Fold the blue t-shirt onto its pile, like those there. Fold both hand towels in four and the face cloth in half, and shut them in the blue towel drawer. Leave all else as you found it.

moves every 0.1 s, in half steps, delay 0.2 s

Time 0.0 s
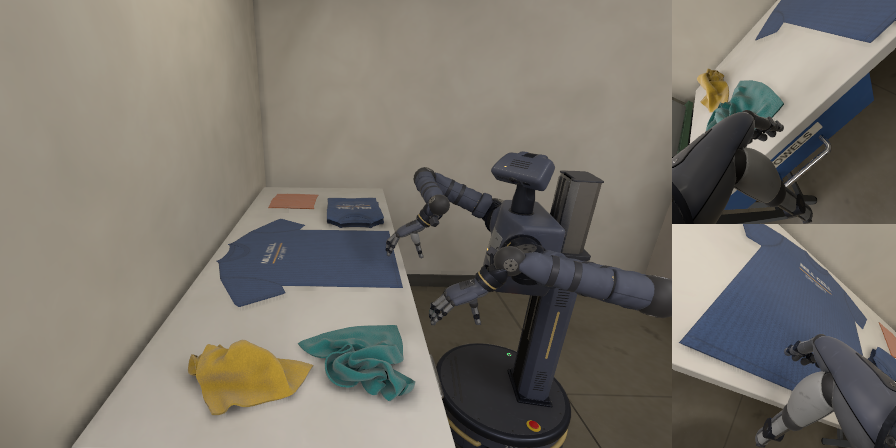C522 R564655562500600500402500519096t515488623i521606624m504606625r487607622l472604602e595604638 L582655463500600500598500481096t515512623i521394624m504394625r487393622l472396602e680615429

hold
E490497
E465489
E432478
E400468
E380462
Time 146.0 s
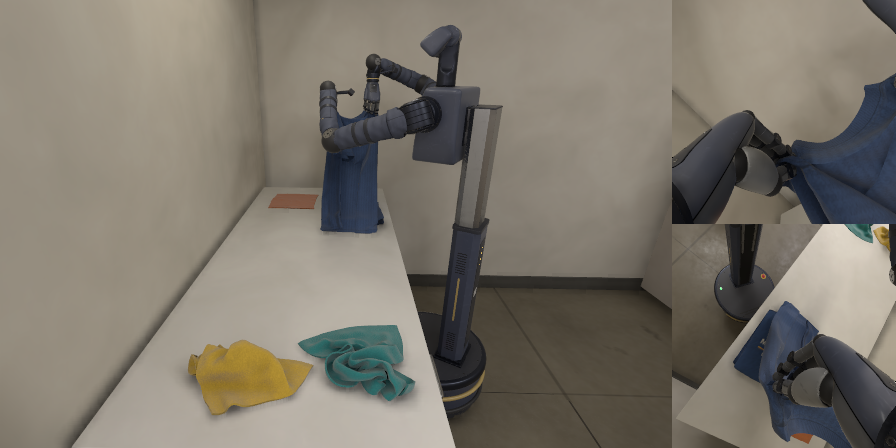C522 R548544726502585553497553415000t517546625i523558627m503549626r487547622l472549609e611514754 L498544728502584553496554416000t515465624i522450626m503450627r487453621l472452609e498561616

hold
R507500506 L506498508
R512500512502502499500 L511498515497500499500
R515498518 L516498521
R516498521 L517498523
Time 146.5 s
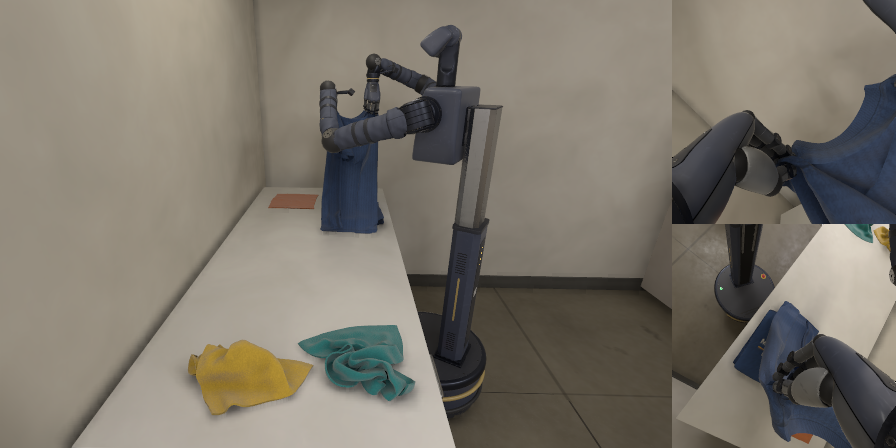C522 R549544727502585553496553415000t517546625i523558627m503549626r487547622l472549609e612514755 L498544729502585553496553416000t515465624i522450626m503450627r487453621l472452609e499560618

R516498526 L516498526
R515500528 L515500528
R511500530e526494504 L513500529
R511500530e527486501 L511500530
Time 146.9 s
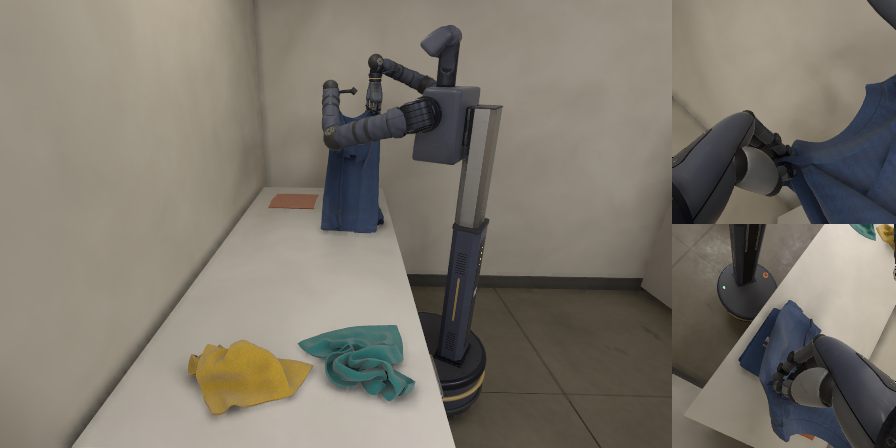C522 R552544732502584554496554416000t517546625i523558627m503549626r487547622l472549609e616515756 L502543734503585552496553415000t515465624i522450626m503450627r487453621l472452609e501558622

R511498530e522490501 L509498529
R509498529e516500501 L508498527
R506498523e512502501 L506498523
R505500520 L505500520
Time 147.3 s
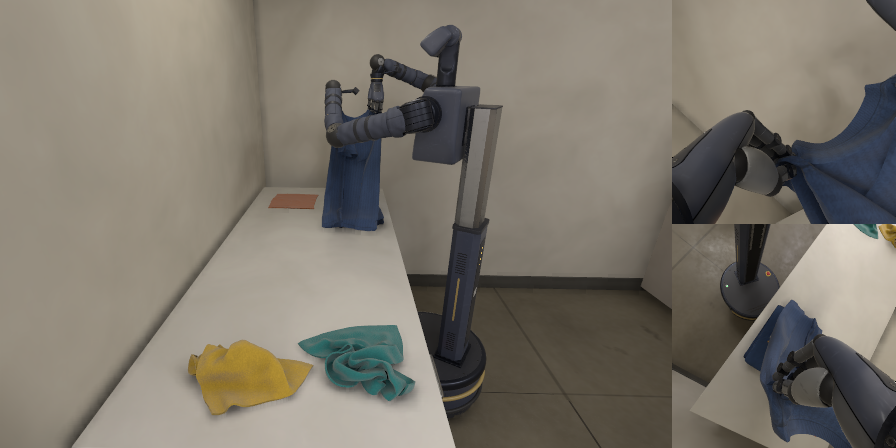C522 R554544738502584553496553416000t517546625i523558627m503549626r487547622l472549609e621514756 L504544741503585552496552415000t515465624i522450626m503450627r487453621l472452609e503556628

hold
L501498502
R499498498
hold
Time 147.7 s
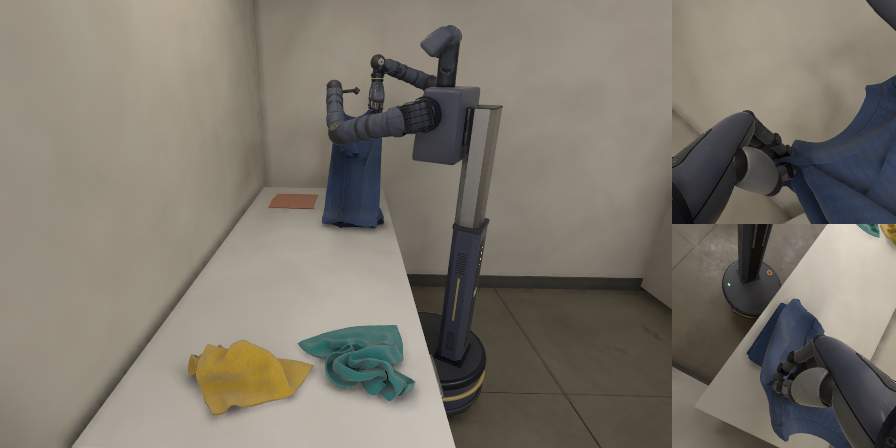C522 R555544742503585553496553416000t517546625i523558627m503549626r487547622l472549609e622514756 L505544744503585552496552415000t515465624i522450626m503450627r487453621l472452609e505555630

hold
L500500500
hold
hold
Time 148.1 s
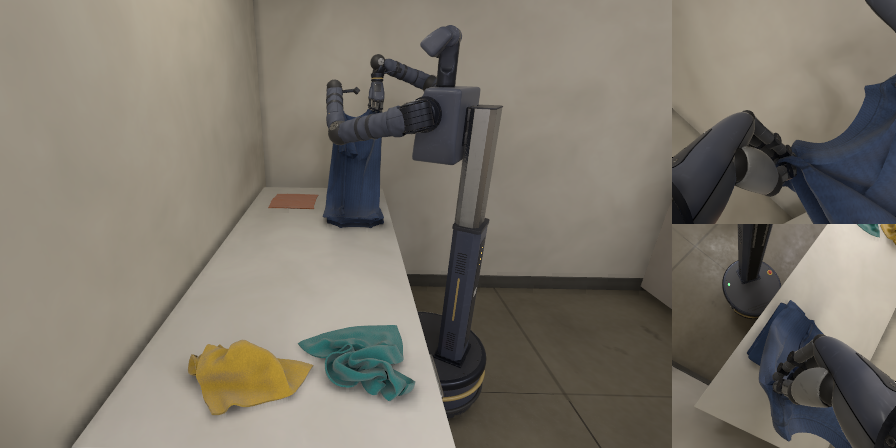C522 R555544742503584554496554416000t517546625i523558627m503549626r487547622l472549609e622514756 L505543744503585553496553415000t515465624i522450626m503450627r487453621l472452609e505555630

hold
hold
hold
hold
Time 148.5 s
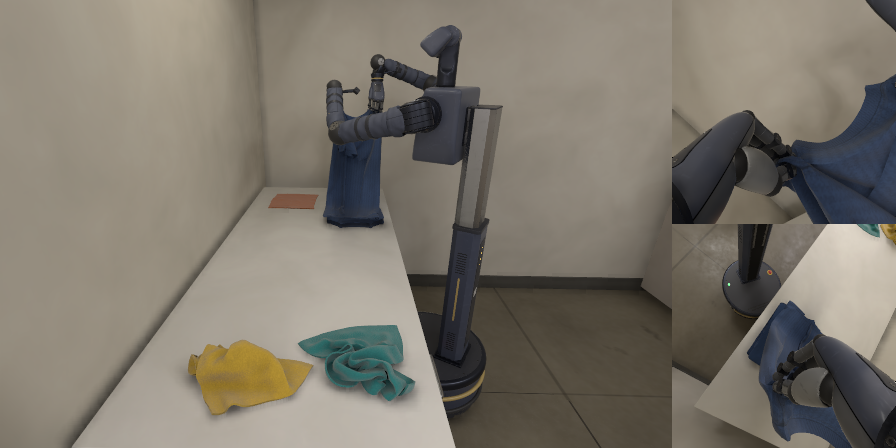C522 R555544742503584554496554416000t517546625i523558627m503549626r487547622l472549609e622514756 L505544744503585553496553415000t515465624i522450626m503450627r487453621l472452609e505555630

hold
hold
hold
hold
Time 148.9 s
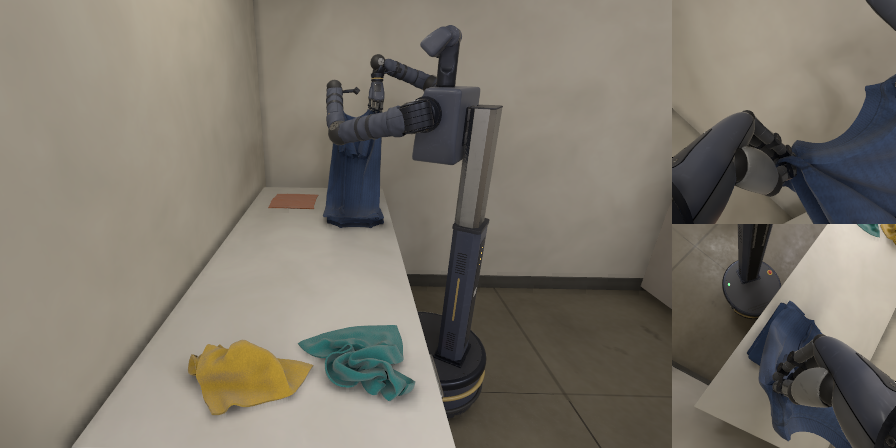C522 R555544742503584554496554416000t517546625i523558627m503549626r487547622l472549609e622514756 L505544744503585552496553415000t515465624i522450626m503450627r487453621l472452609e505555630

hold
hold
hold
hold
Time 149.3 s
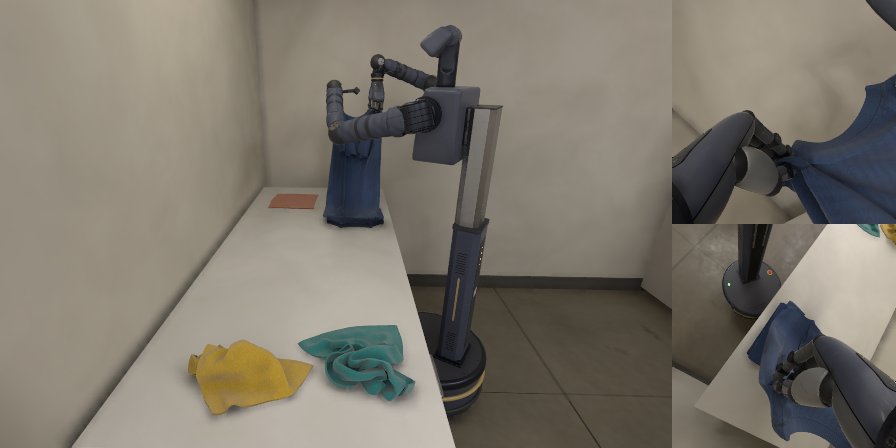C522 R555544742503584554496554416000t517546625i523558627m503549626r487547622l472549609e622514756 L505544744503585553496553415000t515465624i522450626m503450627r487453621l472452609e505555630

hold
hold
hold
hold
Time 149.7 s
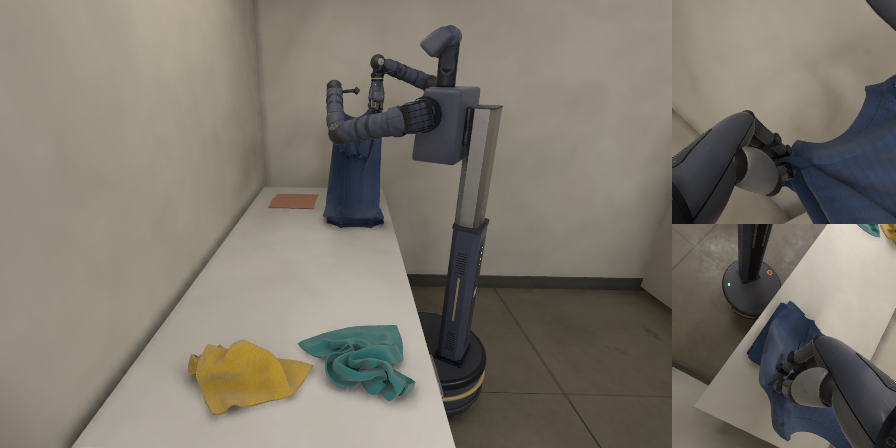C522 R555544742503584554496554416000t517546625i523558627m503549626r487547622l472549609e622514756 L505544744503585553496553415000t515465624i522450626m503450627r487453621l472452609e505555630

hold
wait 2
R502492495497500499500 L502494495
R503486488494498501500 L504488489498500501500
R505482482494498501500 L506484484496500502500
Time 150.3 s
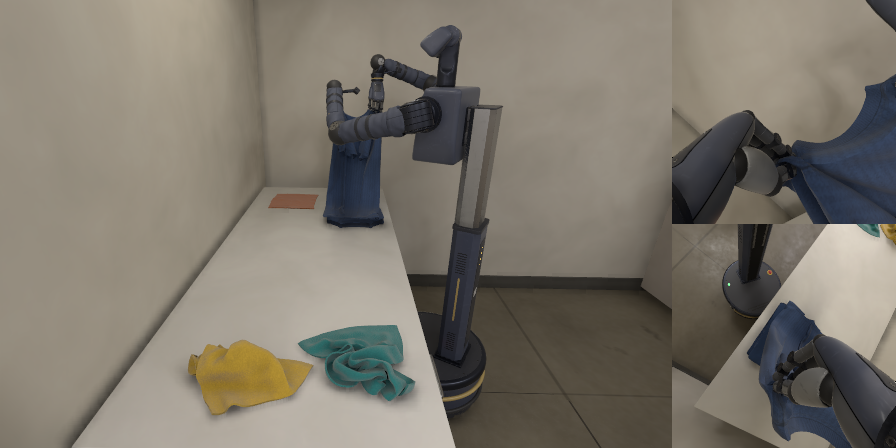C522 R555544742503584554496554416000t517546625i523558627m503549626r487547622l472549609e622514756 L505544744503585553496553415000t515465624i522450626m503450627r487453621l472452609e505555630

R507480481496500500500 L506484480494500501500
R506478480496500500500 L507480477494500501500
R506476475493500499500 L506478475494500501500
R505472472491500500500 L505478473493500499500
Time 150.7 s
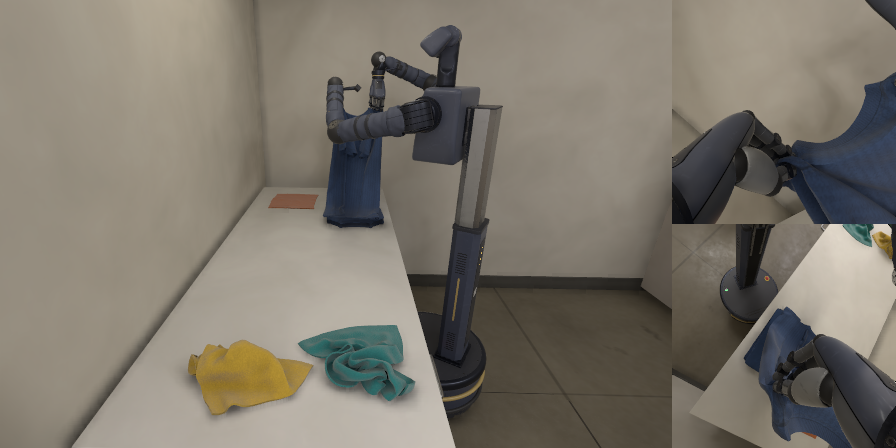C522 R556540738502587550497550413000t517546625i523558627m503549626r487547622l472549609e622513756 L506540740502587550496550413000t515465624i522450626m503450627r487453621l472452609e503553628

R502472471491502500500 L502476471493500499500
R502472471491500500500 L501474469492500502500
R501472469494500501500 L501474469492500502500
R500472467494500501500 L500474467491500500500
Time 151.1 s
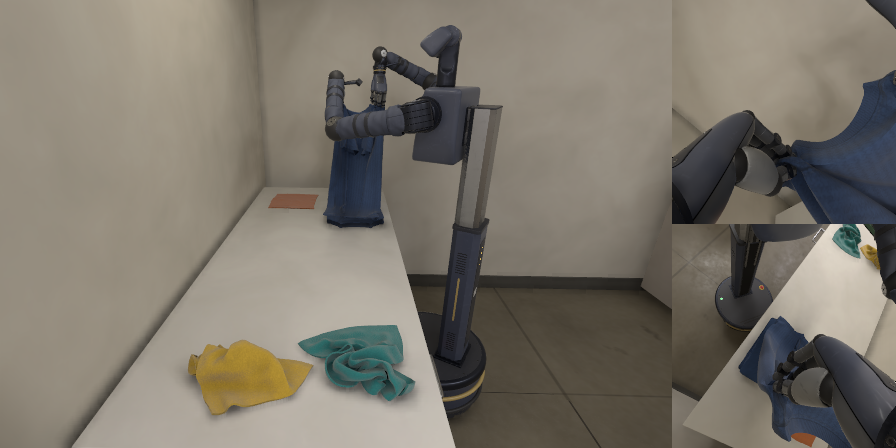C522 R557535733502589545496545411000t517546625i523558627m503549626r487547622l472549609e621511755 L507536735502589546496546411000t515465624i522450626m503450627r487453621l472452609e501551627

R498472468491500500500 L500476467491500500500
R498472468491500500500e492482493 L498476468493500499500
R497474470494500501500 L497478469494500501500
R497478470494500501500 L497478470494500501500
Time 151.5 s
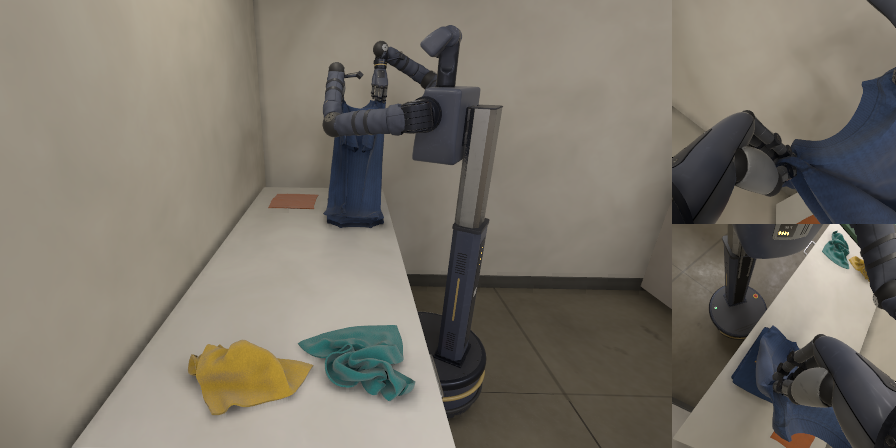C522 R557528725502592539497539408000t517546625i523558627m503549626r487547622l472549609e618508754 L507531727502592540496540408000t515465624i522450626m503450627r487453621l472452609e498545624

R498480472494500501500 L499480474494500501500
R498482477496500500500 L496484477494500501500
R499486483496500500500 L498486481496500500500
R499492489 L499490489
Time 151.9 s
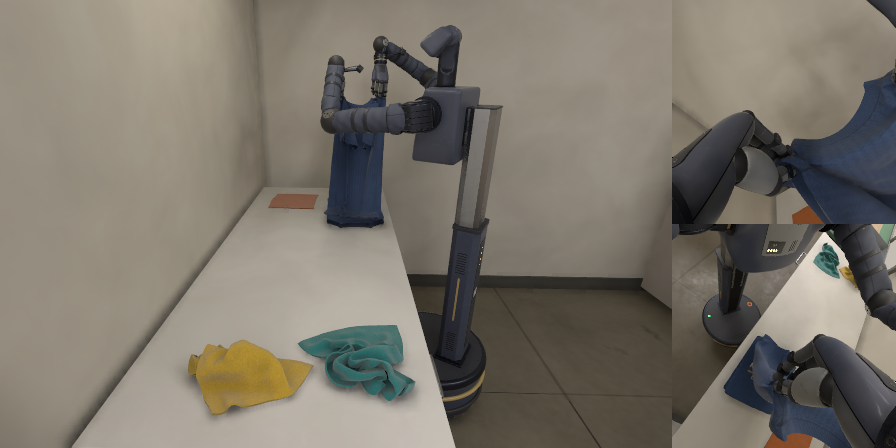C522 R556524719501594535496535406000t517546625i523558627m503549626r487547622l472549609e616505752 L506526721501593536496536407000t515465624i522450626m503450627r487453621l472452609e497542622

hold
hold
hold
hold
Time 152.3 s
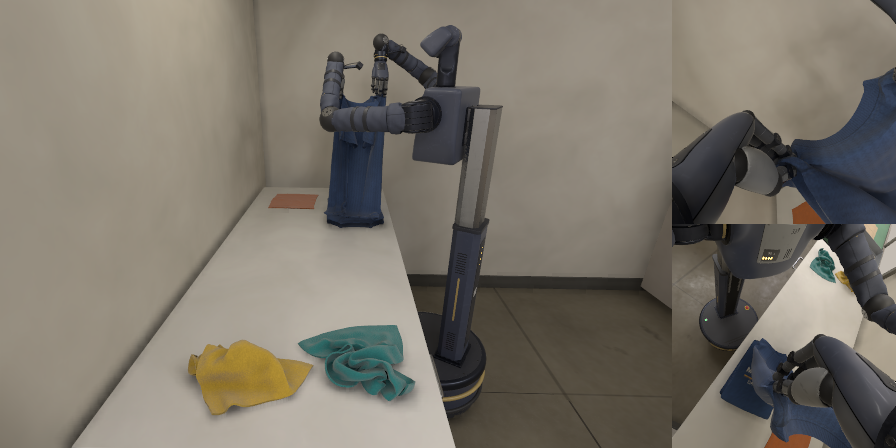C522 R556522717502594533497534406000t517546625i523558627m503549626r487547622l472549609e615505752 L506525719501594535496535406000t515465624i522450626m503450627r487453621l472452609e496541621

hold
L502500499
hold
hold
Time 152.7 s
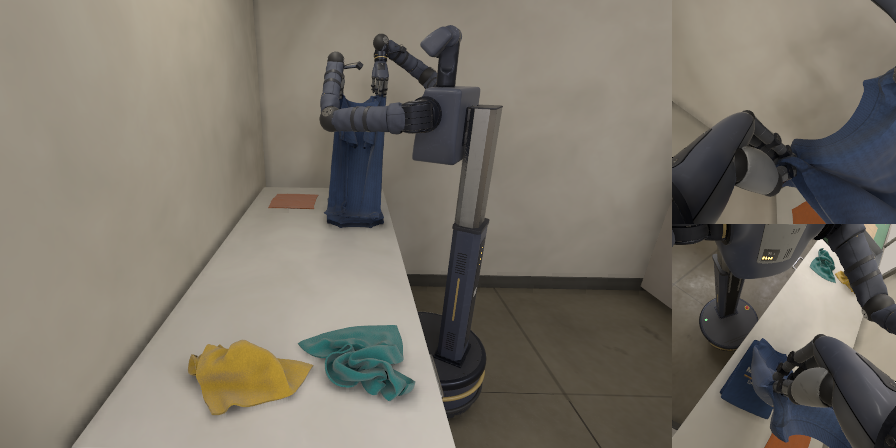C522 R556522717502594533497534406000t516546625i523558627m503549626r487547622l472549609e615505752 L506525719501594535496535406000t515465624i522450626m503450627r487453621l472452609e496541621

hold
hold
hold
hold
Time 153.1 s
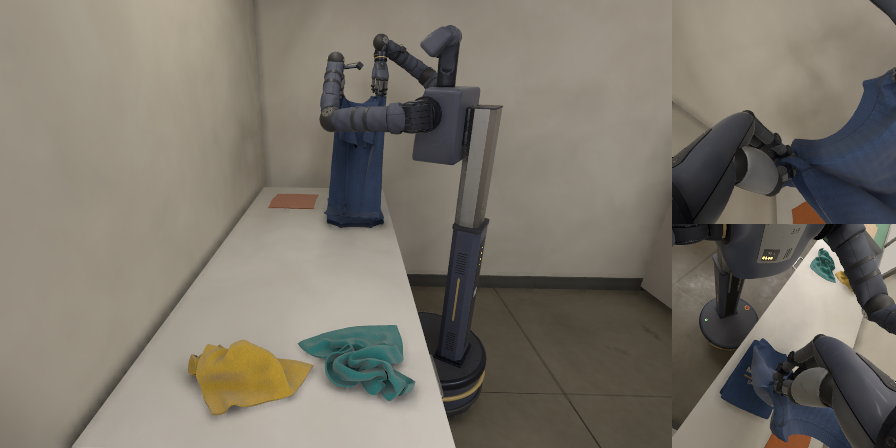C522 R556522717502594533497534406000t516546625i523558627m503549626r487547622l472549609e615505752 L506525719501594535496535406000t515465624i522450626m503450627r487453621l472452609e497541621

hold
hold
hold
hold
